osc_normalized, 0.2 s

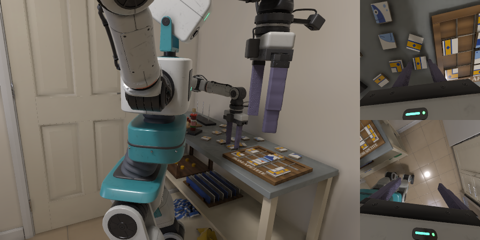R 312 -311 318, 0 0 -100, 0 -100 0, 128. L 363 310 25, -1 0 -100, 54 -84 0, 54. Base. Camera 177 -799 433, -8 96 -26, 100 9 4

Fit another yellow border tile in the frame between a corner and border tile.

[0.000, 0.000, 0.000, 0.000, 0.000, 0.000, -1.00, -0.001, 0.000, -0.030, 0.000, -0.013, 0.000, 0.16, 0.000, 0.000, 0.000]
